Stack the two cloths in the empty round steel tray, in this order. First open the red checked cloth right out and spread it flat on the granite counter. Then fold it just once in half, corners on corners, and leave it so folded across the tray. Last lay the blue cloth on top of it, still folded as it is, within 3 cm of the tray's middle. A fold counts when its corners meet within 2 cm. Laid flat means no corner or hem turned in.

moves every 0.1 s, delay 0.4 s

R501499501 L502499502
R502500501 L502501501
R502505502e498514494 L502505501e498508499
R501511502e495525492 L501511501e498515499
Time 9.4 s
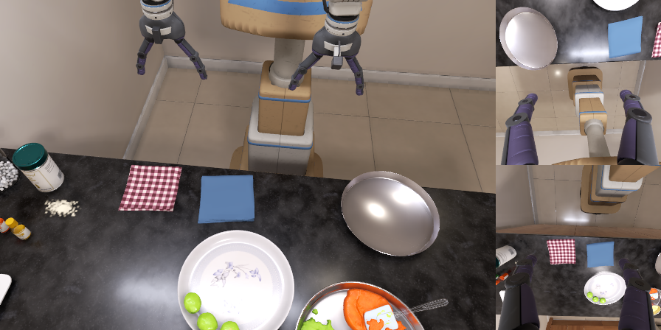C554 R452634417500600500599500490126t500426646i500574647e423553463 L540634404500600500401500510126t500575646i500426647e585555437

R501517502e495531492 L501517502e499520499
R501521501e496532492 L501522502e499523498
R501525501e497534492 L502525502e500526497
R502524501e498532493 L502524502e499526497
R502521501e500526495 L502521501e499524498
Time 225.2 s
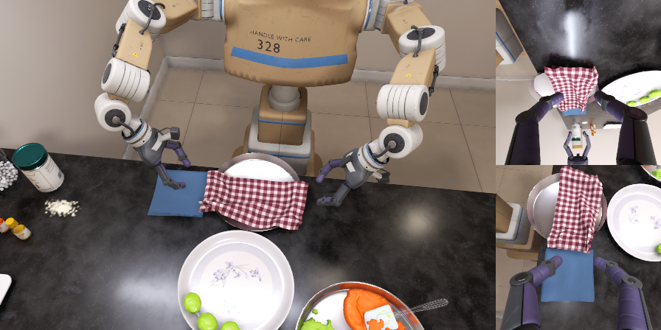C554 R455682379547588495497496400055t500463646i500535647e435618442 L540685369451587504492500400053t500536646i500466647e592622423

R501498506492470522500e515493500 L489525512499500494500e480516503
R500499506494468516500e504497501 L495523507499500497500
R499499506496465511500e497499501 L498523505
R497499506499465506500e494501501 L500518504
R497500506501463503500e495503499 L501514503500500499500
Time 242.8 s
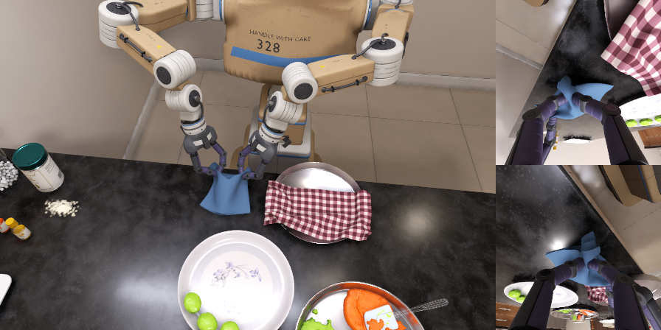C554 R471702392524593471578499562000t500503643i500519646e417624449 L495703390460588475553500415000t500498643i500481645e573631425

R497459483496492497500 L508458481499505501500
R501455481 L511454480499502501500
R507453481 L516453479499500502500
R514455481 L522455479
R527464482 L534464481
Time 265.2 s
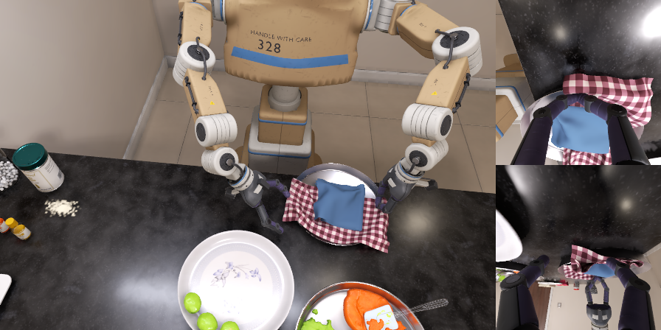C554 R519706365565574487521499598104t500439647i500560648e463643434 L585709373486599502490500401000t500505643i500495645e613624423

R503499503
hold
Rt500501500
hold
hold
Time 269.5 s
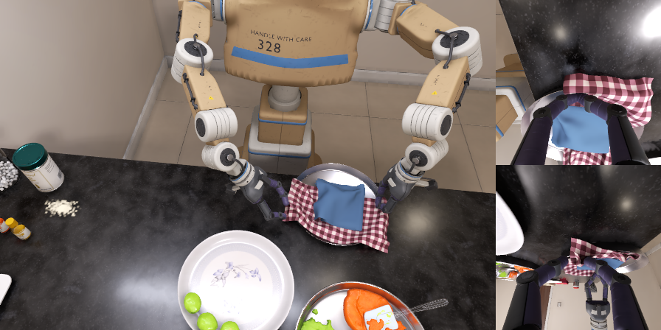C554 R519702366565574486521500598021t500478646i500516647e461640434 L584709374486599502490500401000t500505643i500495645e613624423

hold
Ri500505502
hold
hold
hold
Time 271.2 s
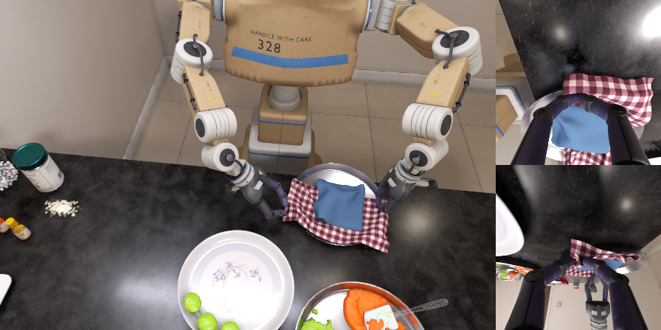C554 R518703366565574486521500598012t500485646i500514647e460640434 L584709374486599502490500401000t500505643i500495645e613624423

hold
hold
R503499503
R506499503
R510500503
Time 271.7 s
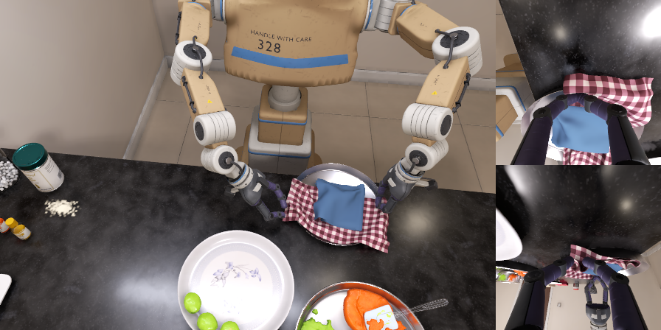C554 R518705366565574486521500598012t500485646i500514647e460642434 L584709374486599502490500401000t500505643i500495645e613624423

R511500502
R511500502
R508499503
R504499503
hold
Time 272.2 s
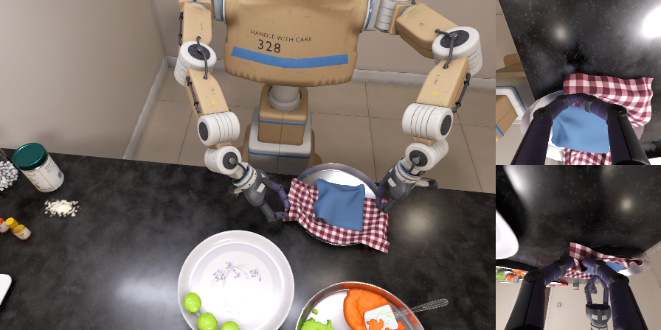C554 R521706366565574486521500598012t500485646i500514647e463642434 L584709374486599502490500401000t500505643i500495645e613624423

hold
R498498504
hold
hold
hold
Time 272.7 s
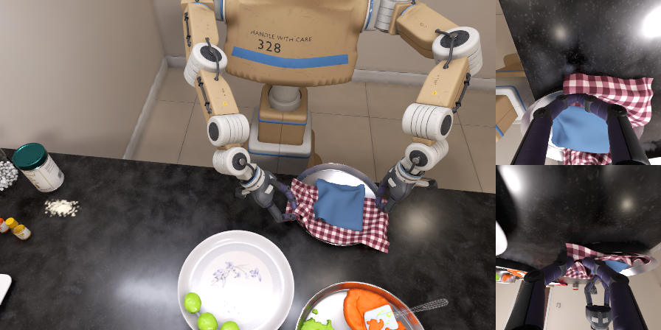C554 R525706365565574486521500598012t500485646i500514647e469644435 L585709374486599502490500401000t500505643i500495645e613624423

R499498504497497500500
R500498504494494501500
R500497503492491502500
R500497503491489502500
R501497503490488502500
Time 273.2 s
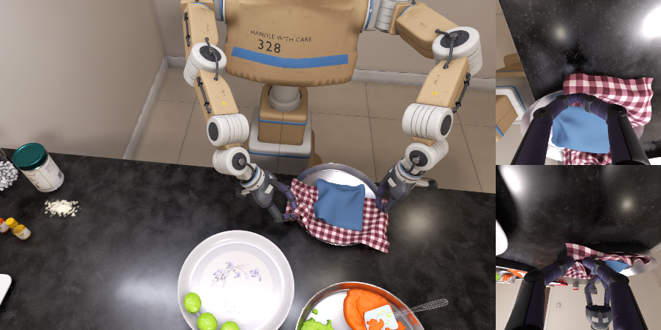C554 R525706365565574486521500598012t500485646i500514647e468643435 L584709374486599502490500401000t500505643i500495645e613624423

R501497503489489502500
R501497503489489502500
R501496503490489502500
R501497503491490502500
R500497503493492501500
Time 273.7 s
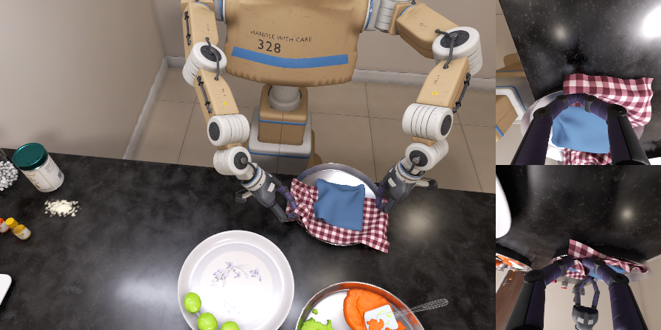C554 R526706365565574486504514599012t500485646i500514647e468643435 L585709374486599502490500401000t500505643i500495645e613624423

hold
R499499504499499500500
hold
hold
hold
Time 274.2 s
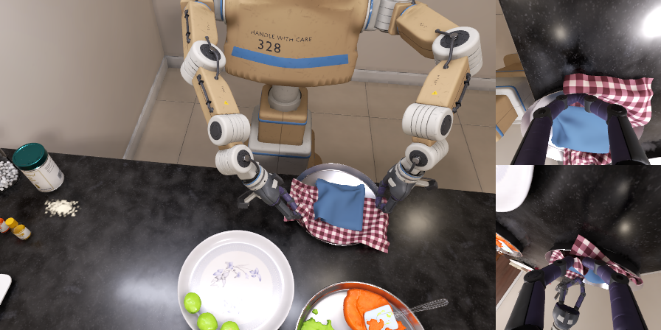C554 R527705365565574486485531594012t500485646i500514647e467642435 L585709374486599502490500401000t500505643i500495645e613624423

Rt500505500i500495500
R500499503
Rt500505500i500494500
R499498504t500505500i500494500
Rt500505500i500494500
Rt500505500i500494500
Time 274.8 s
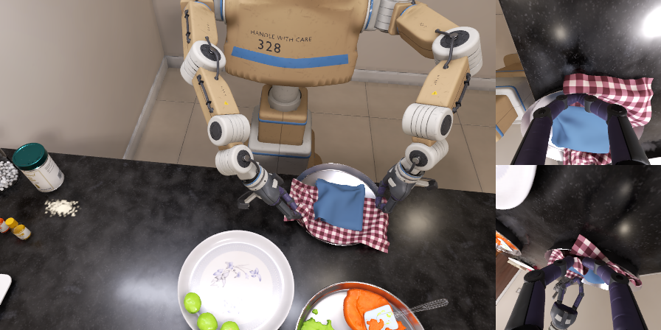C554 R527705365566574486484531594010t500486646i500513647e467642435 L584709374486599502490500401000t500505643i500495645e613624423

Rt500507499i500492499
Rt500507497i500490496
Rt500518491i500474486
Rt500528483i500462474
Rt500531481i500459470
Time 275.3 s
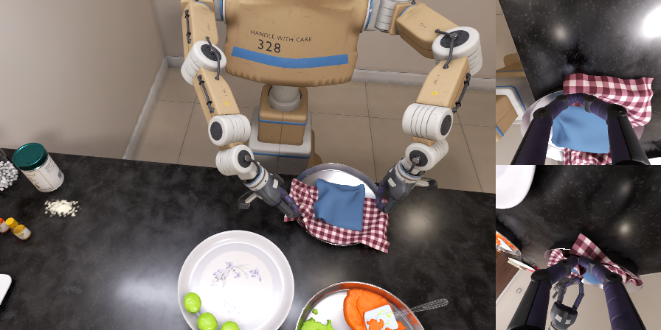C554 R527705365566574486484531594000t500492648i500508649e468642435 L584709374486599502490500401000t500505643i500495645e613624423

hold
Ri500461472
R498499503
R496499503
R493498502
R491498501
R490498500
R489498500
R489499501
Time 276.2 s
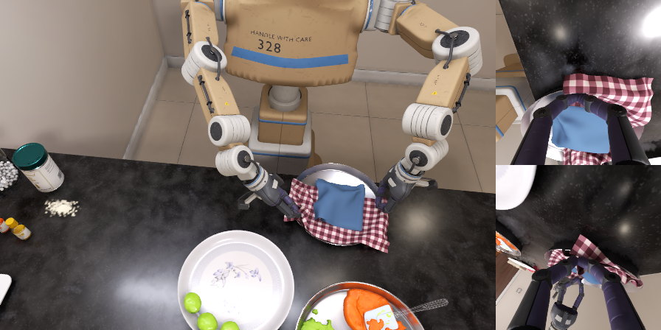C554 R527705365566574486484531594000t500492648i500505647e468643435 L585709374486599502490500401000t500505643i500495645e613624423

R489500501
R489501501
R489502502
R490503502
R491502502
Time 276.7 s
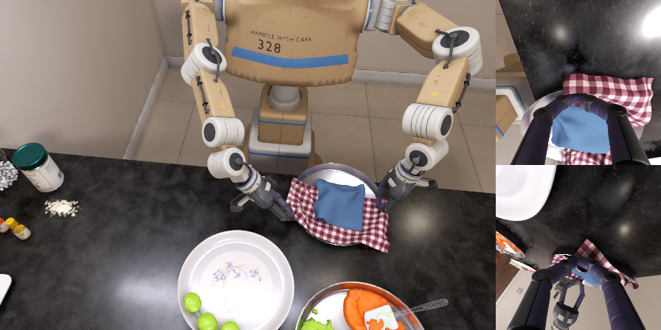C554 R522705363566574486484531594000t500492648i500505647e467644435 L585709374486599502490500401000t500505643i500495645e613624423

R494500503
R496499504
hold
hold
hold
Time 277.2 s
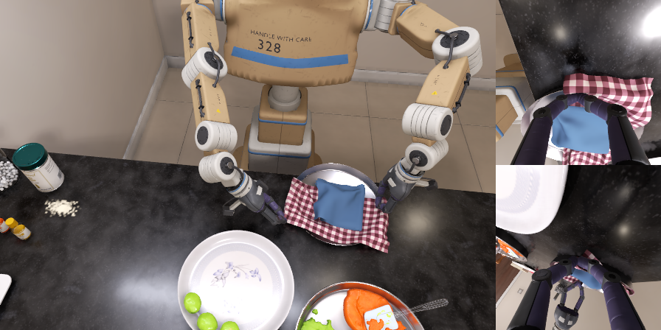C554 R517707361566574486484531594000t500492648i500505647e468647435 L584709374486599502490500401000t500505643i500495645e613624423

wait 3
R500500506
R501503508
R501504508
R501503507
R501501507
hold
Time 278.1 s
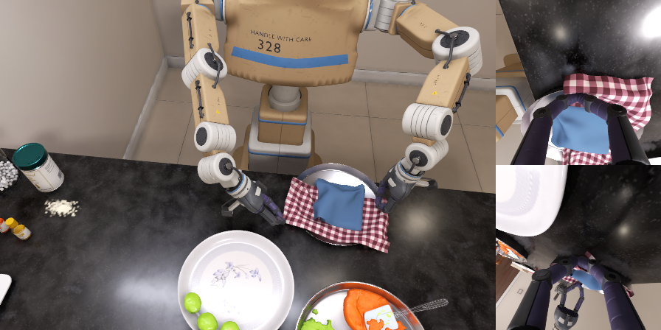C554 R517708361566574486484531594000t500492648i500505647e468648435 L584709374486599502490500401000t500505643i500495645e613624423

hold
R498498504
hold
hold
Rt500530481
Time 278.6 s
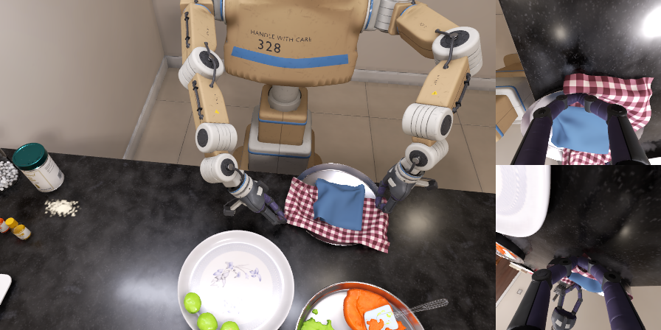C554 R518710363566574486484531594000t500492648i500505647e466647435 L584709374486599502490500401000t500505643i500495645e613624423

Rt500521487i500472481
Rt500504495i500494494
Rt500491498i500511499
Rt500489500i500514501
Rt500489501i500516502
Rt500495500i500507501
Rt500499500
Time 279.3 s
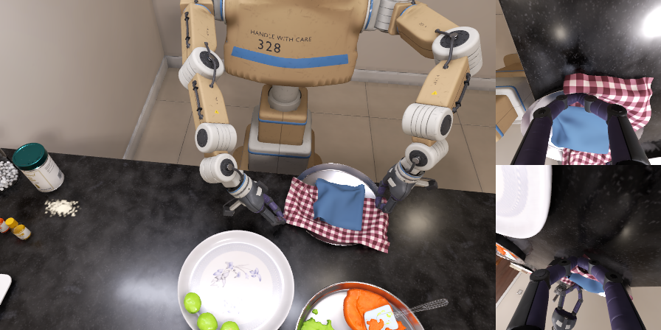C554 R517710362565574486484531594000t500491646i500505645e466647435 L584709374486599502490500401000t500505643i500495645e613624423

Rt500501500i500499500
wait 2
R496499505
R492498507
R488497509
R485494511
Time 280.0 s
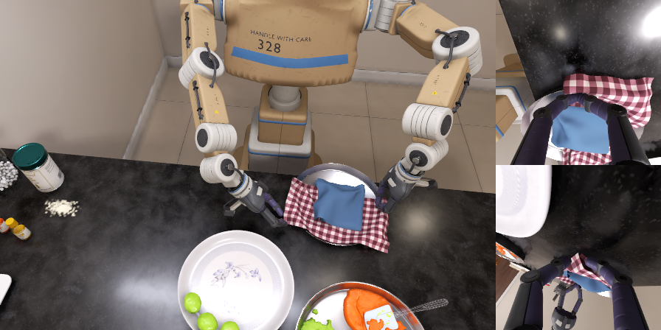C554 R518710362566574486484531594021t500481646i500518647e466647435 L584709374486599502490500401000t500505643i500495645e613624423

R485488512500501500500
R488483513502502501500
R493482511505505503500
R498483508508509505500
R501484505509511506500
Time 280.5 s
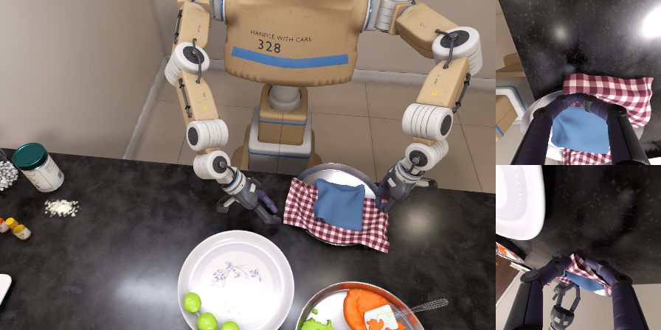C554 R513709365565574486485532594020t500481646i500518647e457643434 L584709374486599502490500401000t500505643i500495645e613624423

R501486504510511506500
R500488504510511506500
R501489505510511506500e530495499
R500489505509511506500e533498500
R500489504509511506500e535500502
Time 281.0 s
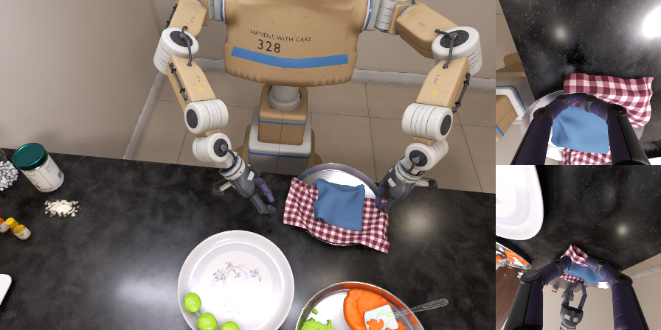C554 R511700368558580486497520598020t500481646i500518647e452633435 L584709374486599502490500401000t500505643i500495645e613624423

R500489504508510505500e531501502
R500490505506507504500e525503503
R499495505503504502500
hold
hold
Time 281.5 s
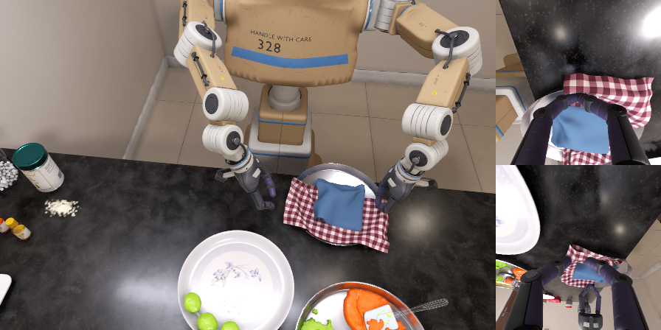C554 R511695369546588490516503599020t500481646i500518647e466630435 L584709374486599502490500401000t500505643i500495645e613624423

R499499504
L500499502
L503499502
L508499501
L514499499499500499500
L519499498498499499500
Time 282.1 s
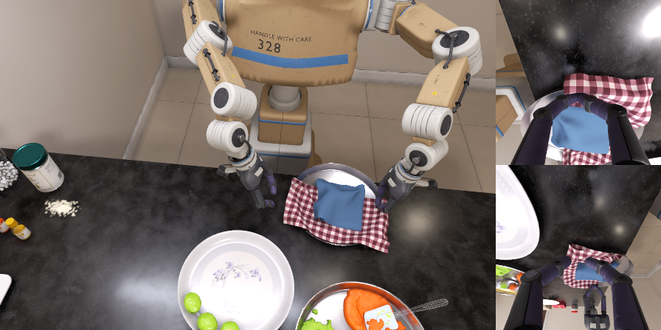C554 R511694369543590491521500598020t500481646i500518647e472630436 L584709374486599502490500401000t500505643i500495645e613624423

L522499497497498498500
L522499497496498498500
L522498498495498497500
L523498498495498497500
L522498497495497496500
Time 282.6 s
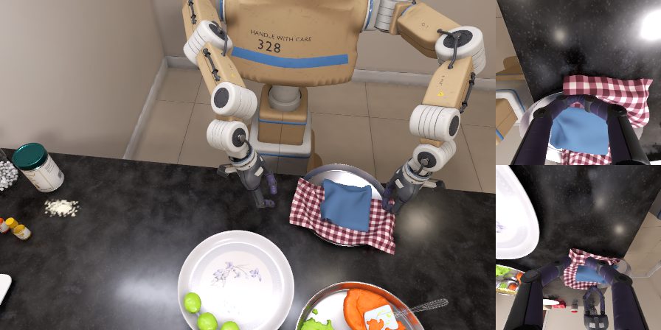C554 R511694369543590491521500598020t500481646i500518647e472629436 L590709373487599501491499400000t500505643i500495645e616625424

L522498497495497496500
L522498498494497496500
L523499498494497496500
L522498498494497496500
L521498497494497496500
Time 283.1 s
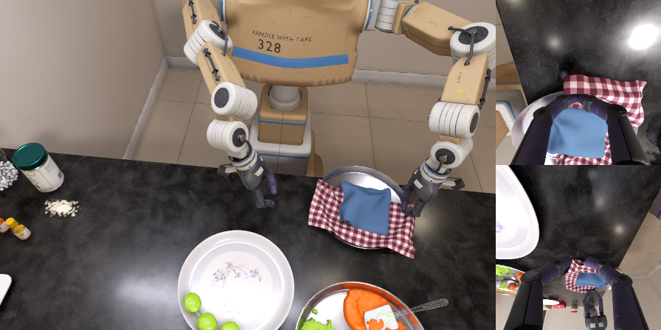C554 R511694369543590491521500598020t500481646i500518647e472629436 L603709370492599492494492401000t500505643i500495645e624624427

L514497498495497497500
L506494500496498498500
L501483501498498499500
L499473502499498500500
L498471501500498501500
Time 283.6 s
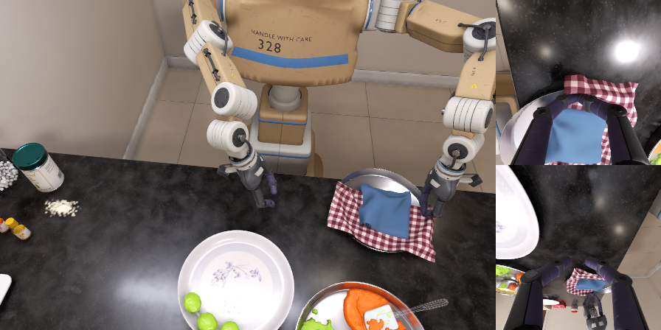C554 R511694369543590491521500598020t500481646i500518647e472629436 L615709368500598481499481402000t500505643i500495645e632623431

L499477501500498500500
L499486501
hold
L499498502
hold
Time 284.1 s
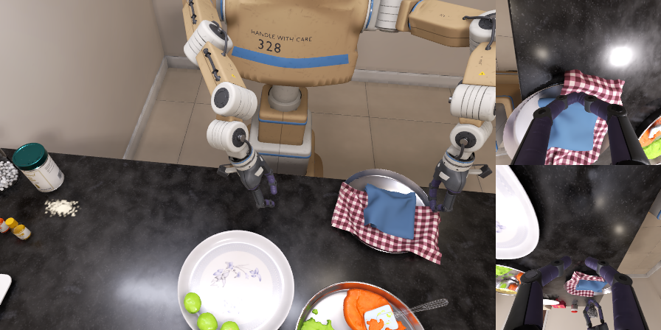C554 R511694369543590491521500598020t500481646i500518647e472629436 L617701367501597478503478403000t500505643i500495645e634619433

hold
Lt500485491i500526484
L501498500501498502500t500490493i500520487
L505497498501496506500t500508500i500499498
L510497496502494510500t500524502i500473502
L515496495502492514500t500530503i500463503
L516496494502490516500t500527502i500469503
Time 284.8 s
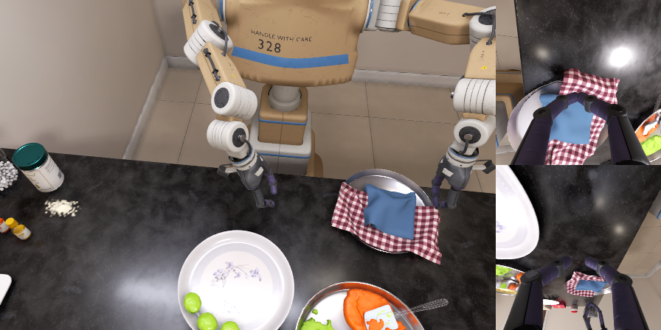C554 R511694369543590491521500598020t500481646i500518647e472629436 L617697367502598478503478403000t500505643i500495645e633618433

L517495493503490516500t500514500i500484500
L516496493502490516500i500495500
L513497492501489516500t500501500i500499500
L512500491499489515500i500501500
L510502490497490514500t500499500
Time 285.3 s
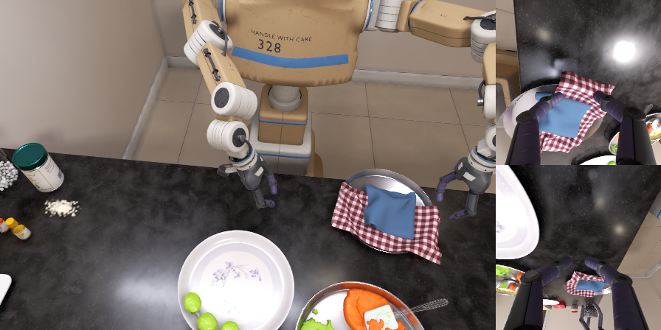C554 R511694369543590491521500598020t500481646i500518647e472629436 L623696364485597480520483403054t500535646i500465647e635621433

L508508490496489515500
L506515489495488515500
L504519487494488514500t500499500i500501499
L504521487494487514500
L504519488494488513500
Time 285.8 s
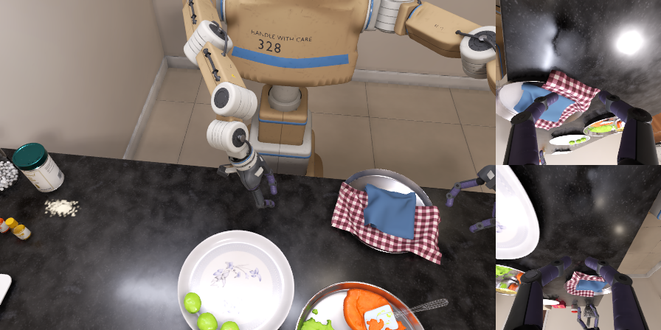C554 R511694369543590491521500598020t500481646i500518647e471629436 L630696358462589476541493409063t500540646i500460647e632629429

L503515490495490511500
L501509495496494507500
hold
L499499502
hold
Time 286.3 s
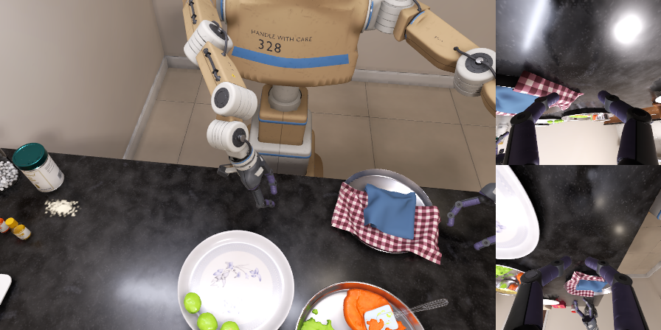C554 R511694369543590491521500598020t500481646i500518647e471629436 L633706350447574459560498420061t500539646i500462646e635644430

L498498503500499500500
hold
hold
hold
hold
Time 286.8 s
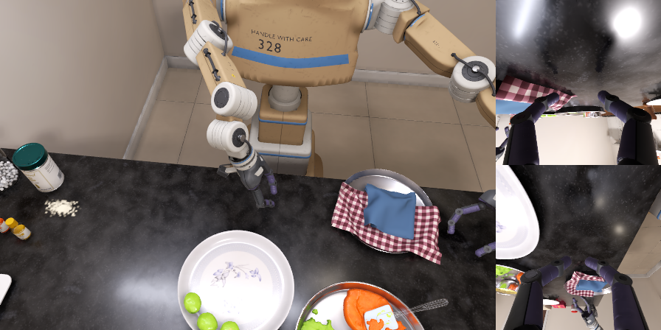C554 R511694369543590491521500598020t500481646i500518647e471629436 L634709348445570454564500423061t500539646i500462646e635648430

Le506499503
Le511497506
Le511497507
Lt500504500i500496500e509498507
L498496502500497499500t500515500i500484500
L498495499501493498500t500519500i500481500
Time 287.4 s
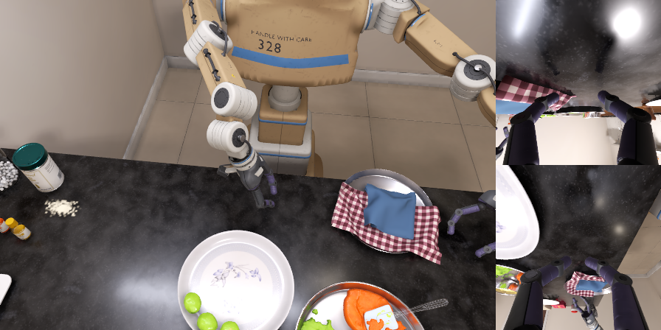C554 R511694369543590491521500598020t500481646i500518647e471630436 L634709347445570453565500424061t500539646i500462646e636648431

L497494496502488497500
L498493494503485496500i500493500
L498492494503484496500
L498493494503484495500
L499493494503484495500
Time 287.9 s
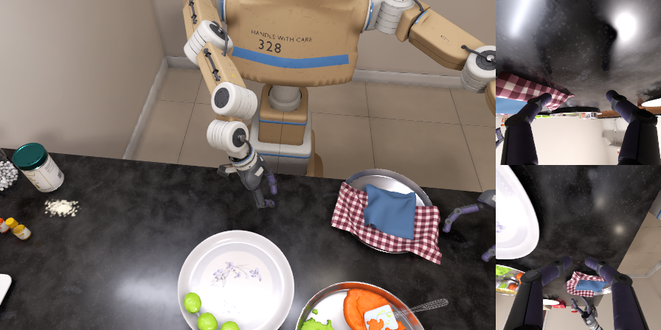C554 R511694369543590491521500598020t500481646i500518647e471630436 L634709346450571451570500429092t500555646i500446647e643644435

L499493493503483495500
L498493489503483496500
L497493486503484496500
L493498486502490497500
L489503487501496498500
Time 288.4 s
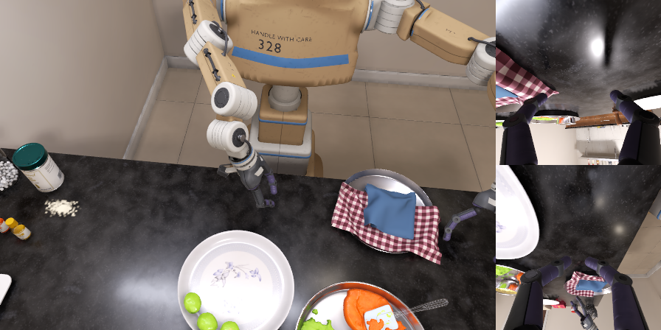C554 R511694369543590491521500598020t500481646i500518647e471630436 L634706342472577443588497452100t500559646i500442647e646640437

L486507490
L486509493
L490510498
L495508501
L499505503
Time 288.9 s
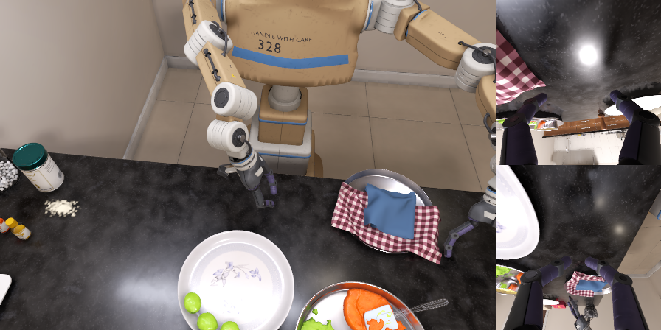C554 R511694369543590491521500598020t500481646i500518647e471630436 L632706333486581443595494469100t500559646i500442647e636639430

L499504503
L499502503
hold
hold
L499497505
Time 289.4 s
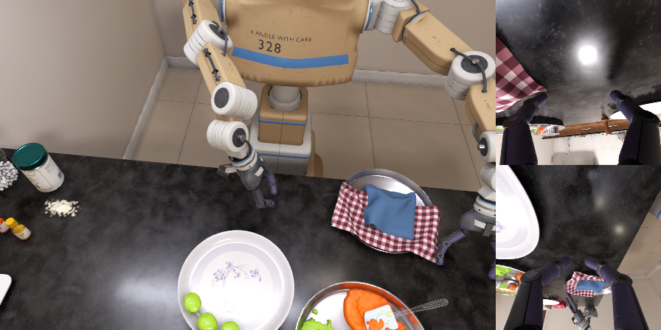C554 R511694369543590491521500598020t500481646i500518647e471629436 L629711331487581442595494469100t500559646i500442647e630643427

L499495506
L500495506
L500497507
L499500506
L499502504
hold
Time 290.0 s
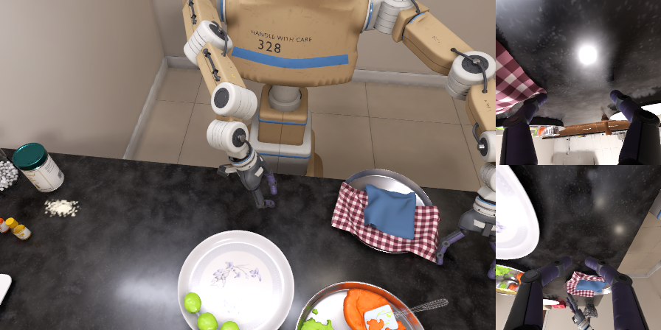C554 R511694369543590491521500598020t500481646i500518647e472630436 L629711332487581442595494470100t500559646i500442647e631643427

L499500503
L499500505
L499500507
L500500508
L501500508
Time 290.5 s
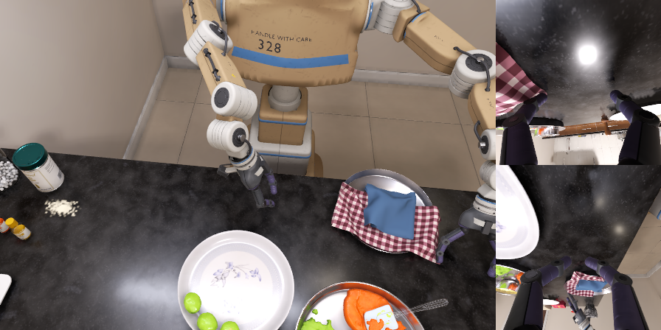C554 R511694369543590491521500598020t500481646i500518647e471630436 L630712333486581442595494469100t500559646i500442647e633643428

L500500507
L500500507
Li500499500
hold
hold
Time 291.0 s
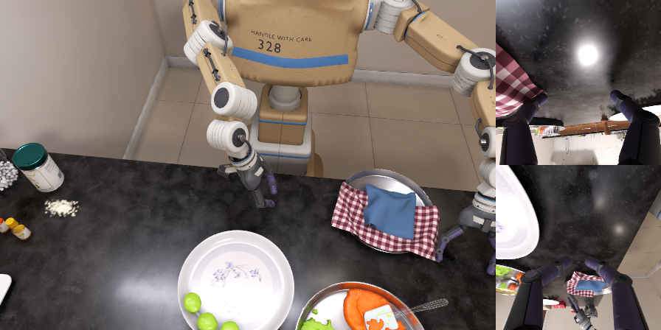C554 R511694369543590491521500598020t500481646i500518647e472630436 L630712334486580442595495470100t500559646i500442647e636643430

hold
L501500505
L503499508
L504499509
L505499509
L505499509
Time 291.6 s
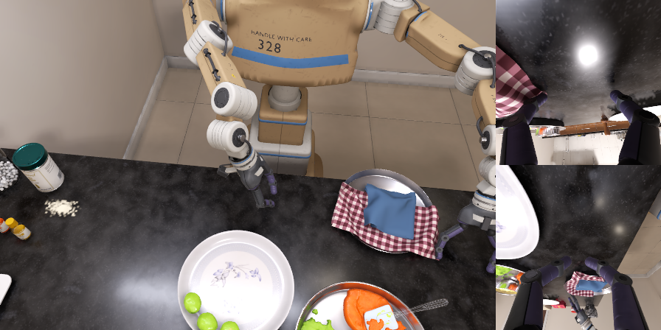C554 R511694369543590491521500598020t500481646i500518647e472630436 L630712335486580442595495470100t500559646i500442647e637643431

L504500508i500501500
L502500506
Li500502500
Li500502501
Li500503501
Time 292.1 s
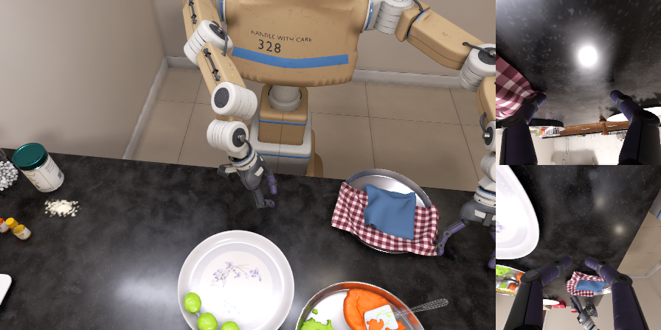C554 R511694369543590491521500598020t500481646i500518647e471630436 L632712338486580442595494470101t500559646i500441646e642643434

hold
L499499501
L497499499
L494499496
R498499503 L492500494i500503500
L492500493
L494500492
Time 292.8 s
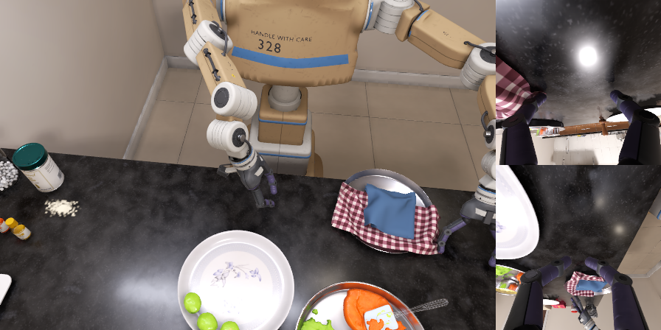C554 R511694369543590491521500598020t500481646i500518647e472630436 L633712339486580442595495470101t500559646i500441646e642643435

L495500492i500501501
L496499494i500500501
L497499496
hold
L499497501
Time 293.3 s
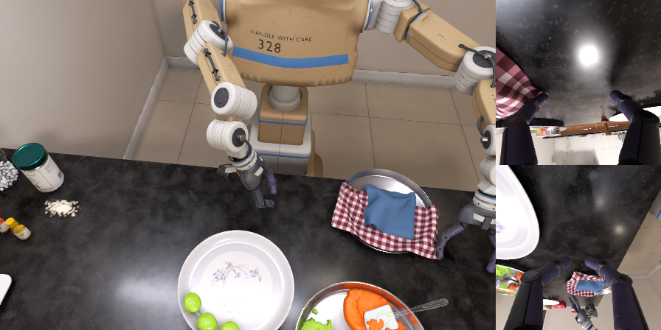C554 R511694369543590491521500598020t500481646i500518647e472630436 L630712335486581443595495469099t500559646i500443646e637643431

L500491502
L500486502i500500501
L500484503i500499499
L500487503i500499499
L499492503
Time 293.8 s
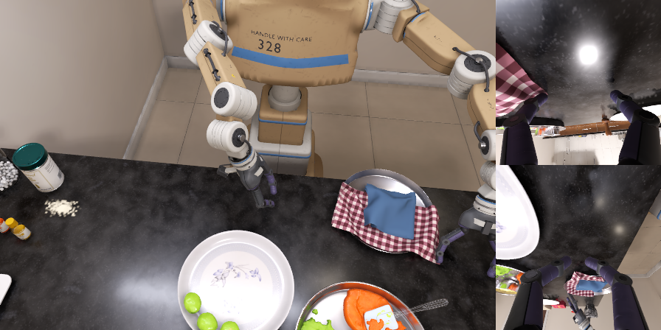C554 R511694369543590491521500598020t500481646i500518647e472630436 L629712333486581443595495469100t500559646i500443647e632643428

hold
hold
hold
hold
hold
